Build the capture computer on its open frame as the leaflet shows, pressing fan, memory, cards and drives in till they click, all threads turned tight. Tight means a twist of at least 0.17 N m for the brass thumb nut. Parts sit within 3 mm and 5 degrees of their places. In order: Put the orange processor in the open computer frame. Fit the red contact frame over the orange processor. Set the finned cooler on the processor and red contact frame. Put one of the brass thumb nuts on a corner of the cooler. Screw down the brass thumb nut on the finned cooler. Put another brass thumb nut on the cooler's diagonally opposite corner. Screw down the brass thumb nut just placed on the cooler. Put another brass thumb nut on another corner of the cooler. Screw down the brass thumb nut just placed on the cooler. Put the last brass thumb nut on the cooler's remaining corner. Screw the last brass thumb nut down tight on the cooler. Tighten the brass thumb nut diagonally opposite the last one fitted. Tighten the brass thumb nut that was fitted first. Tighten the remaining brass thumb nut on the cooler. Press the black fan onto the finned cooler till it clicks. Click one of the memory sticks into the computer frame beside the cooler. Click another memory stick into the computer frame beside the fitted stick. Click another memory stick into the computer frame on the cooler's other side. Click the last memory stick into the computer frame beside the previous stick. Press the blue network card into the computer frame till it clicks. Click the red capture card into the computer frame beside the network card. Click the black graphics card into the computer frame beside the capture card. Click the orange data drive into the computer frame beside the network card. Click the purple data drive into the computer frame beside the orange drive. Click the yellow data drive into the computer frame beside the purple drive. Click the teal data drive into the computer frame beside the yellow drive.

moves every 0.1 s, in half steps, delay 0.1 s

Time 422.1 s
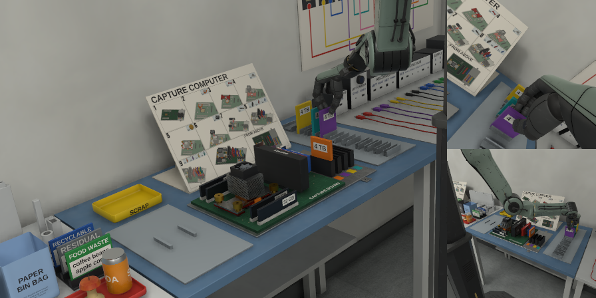C521 R566643699489599513437483576017t519538648i531573650m508574650r487548580e586576587

Rt500504500i500496500m500495500
Rm500495500
Rt500504500i500496500m500494500
Rt500504500i500496500m500494500
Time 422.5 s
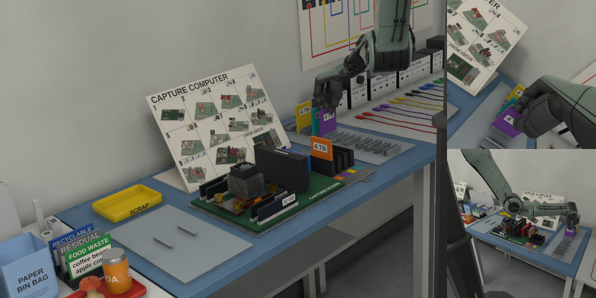C521 R566643699489599513437483576009t519541648i531570650m508569650r487548580e586576587

Rt500499500i500496500m500499499
Ri500495500
Rt501505499i500499500m500496499
Rt501512497i499498498m499493498r500500497
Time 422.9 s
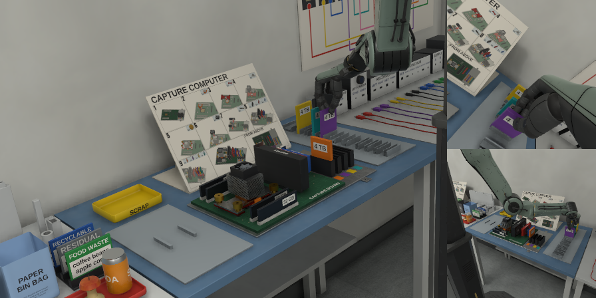C521 R566643699489599513437483576008t519540649i531566650m508568650r487548580e586576587

Rt502517495i498496497m499492497r500500496
Rt502517494i498494497m499492496
Rt502516495r500500497
Rm500491496r500500497
Rr500500497
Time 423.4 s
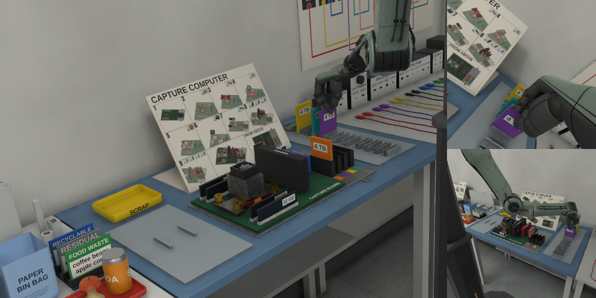C521 R566643699489599513437483576005t519543648i530567649m508566650r487549575e586576587

Rr500501497
R500496500t501515495r500501497
R498480499495502496500
R498466496492504494500r500501497
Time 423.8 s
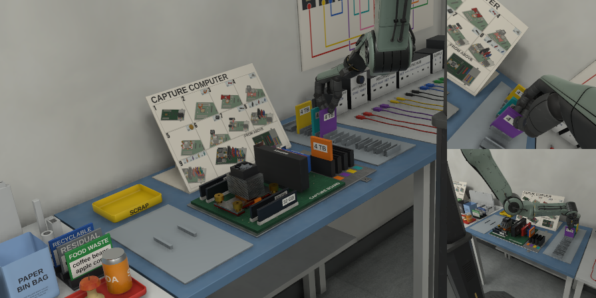C521 R566643699489599513437483576005t519543648i530567649m509566650r487549571e586576587

R496468483494512495500
R493480468497520497500
R489486454499530502500r499502499
R490486447499536502500
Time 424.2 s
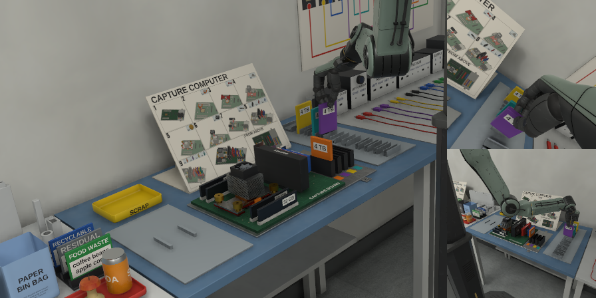C521 R565637695494599510444488582005t520543648i530567649m509566650r487550568e584579582

R488488443500536500500
R489488444500538500500
R489486444498538499500
R489486444498538499500
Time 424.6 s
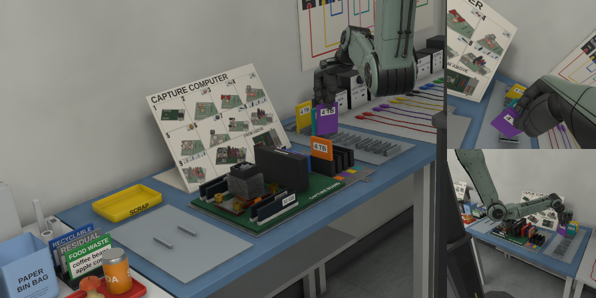C521 R563634683496599511469488594005t520543648i530567649m509566650r486552568e581584564

R489488444499538502500
R489488444499538502500
R489486444498538499500
R489486444498538499500i500495498
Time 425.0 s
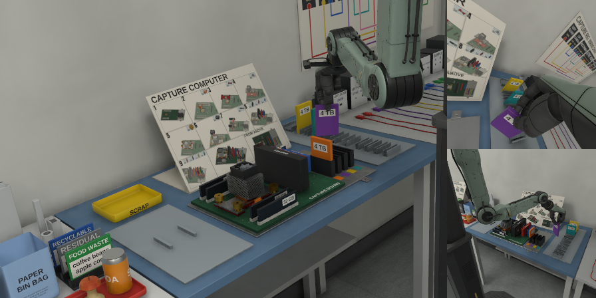C521 R561631671499599512498488599005t520543648i530567649m509566650r486552568e580586550

R488488446497538500500
R488490446497538500500
R489488444499536502500
R489488444497536500500
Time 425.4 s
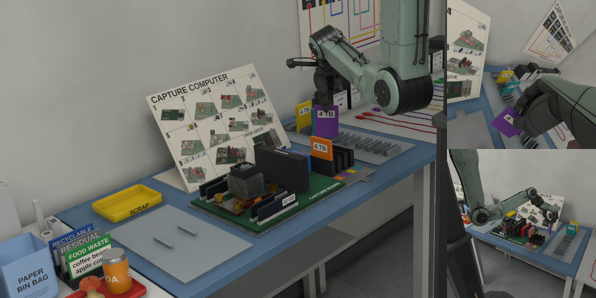C521 R559627658502599511527489596005t520543648i531567649m509566650r486552568e582587542

R489488444497538500500
R488488443497538500500t500515495i499495499m498491495
R487488444497538500500
R488490446496538499500
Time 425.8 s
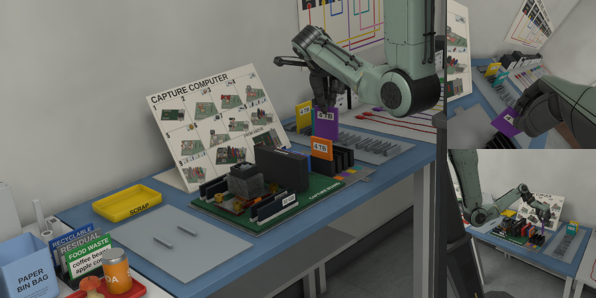C521 R557624646505599510553489584005t520543648i531567649m508566650r486552568e584586538

R489490451496534499500
R489492460497528500500
R493504474497518500500
R497518485496510499500
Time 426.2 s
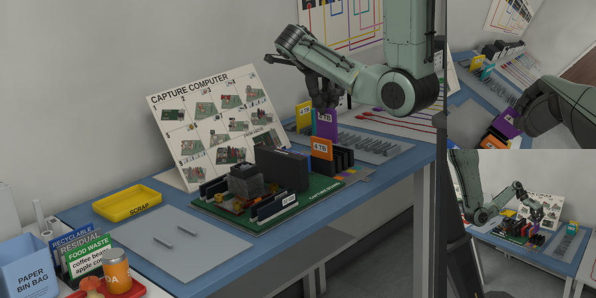C521 R555622635507599509573489568005t520543648i531567650m507565649r486552568e583587540

R498530493
R498534499
R500524500
R500508500499500502500
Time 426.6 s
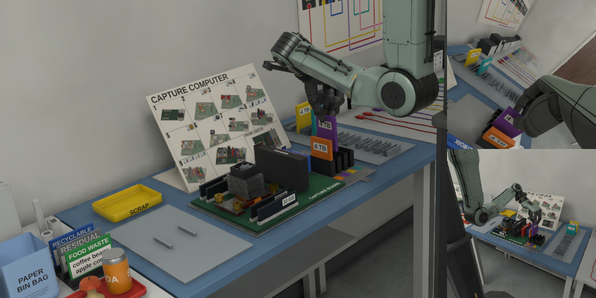C521 R554627633508599507576489564005t520543648i531567650m507565649r486552568e583587540

hold
hold
R500502500500496500500
R502504501502492501500t499515495
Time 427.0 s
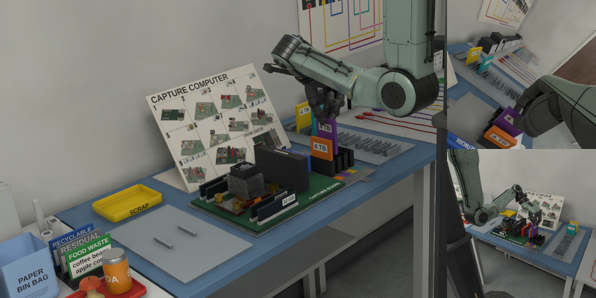C521 R554628633507599507576490564005t520543648i531567650m507565649r486552568e583587540

R503504503500492503500
R503504503500492503500
R502506501502494501500
R502512501502496501500
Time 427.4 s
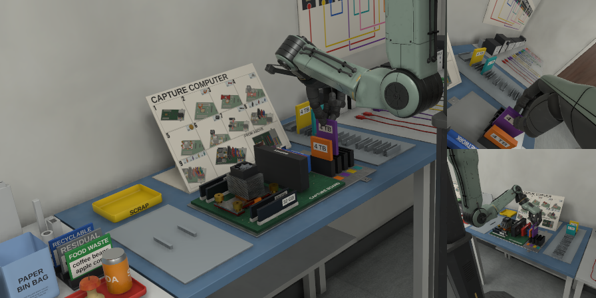C521 R555629634506600507572491569005t519543648i531567650m507565649r486552568e585586538

R500520500
R501528498
R500536500
R500540500
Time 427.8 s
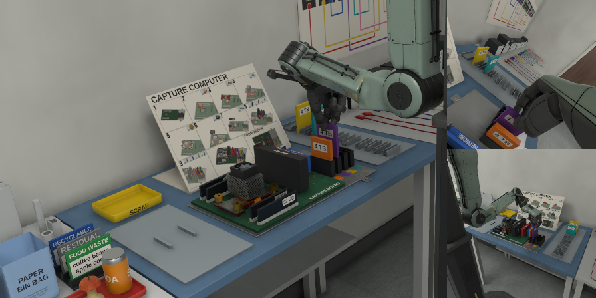C521 R555634634505600508571491570005t519543648i531567650m507565649r486552568e586586537

R500526500
hold
R500500500
hold
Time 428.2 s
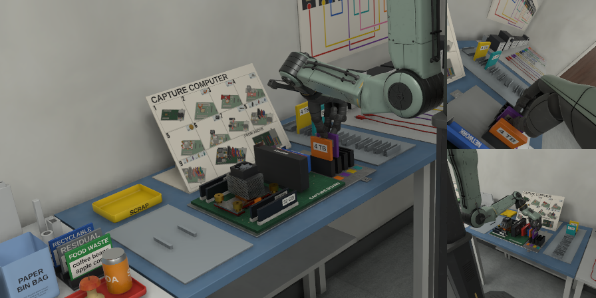C521 R555639634505600508571491570005t519543648i531567650m507565649r486552568e586586536

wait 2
Rt499507498i499497499m500496498
Rt501500500i500499500m500499500
Rt500499500i500501500m500501500
hold
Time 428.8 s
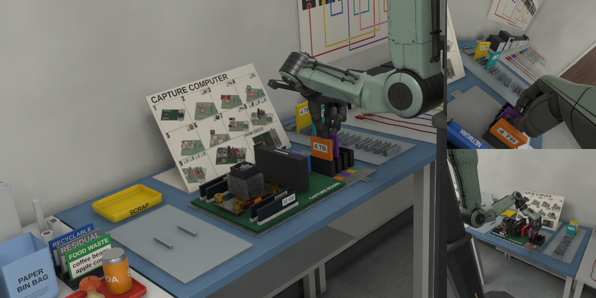C521 R555639634505600508571491570007t519541649i531568650m507566650r486552568e586586536

Rt500499500i500501500m500501500
Ri500502500
Rt500497500i500503500m500502500
Rm500502499
